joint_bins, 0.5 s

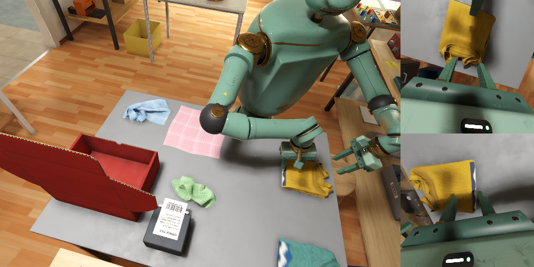R joints 88 47 -88 121 102 -93 128, 455 -135 68, 9 13 -99, -43 -89 -16, 47. L joints 72 10 -52 82 119 -127 -12, 522 12 107, -19 -36 -91, -89 46 1, 50. Torso joints 247. Base. Camera 721 -650 784, -56 25 -79, 34 94 6

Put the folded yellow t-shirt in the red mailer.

126 128 126 129 123 132 149 109 129 123 131 115 133 123 105 115 128 128 128 128
